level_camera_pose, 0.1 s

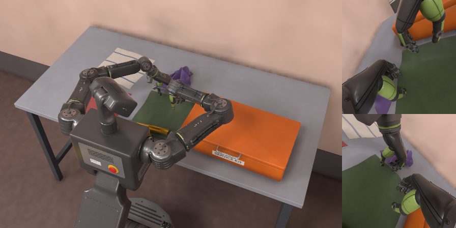R -14 1483 1415, -6 99 -8, 23 9 97, 38, tips 15 21 124, 21 73 126, 4 73 126, -13 74 121, -27 75 109. L -64 1519 1534, -3 100 -6, -100 -3 -9, 38, tips 15 -21 125, 21 -73 125, 4 -73 125, -12 -74 121, -27 -76 109. Base. Camera 1562, -2 74 67, 100 2 0
R497871604494599492523509597038t500500500i500500500m500500500r500500500l500500500 L484880633497600494400497491038t500500500i500500500m500500500r500500500l500500500 B500500500

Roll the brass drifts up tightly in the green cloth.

R499872607495600493522508597038l500499500 L483879634497600494401497486038m500499500
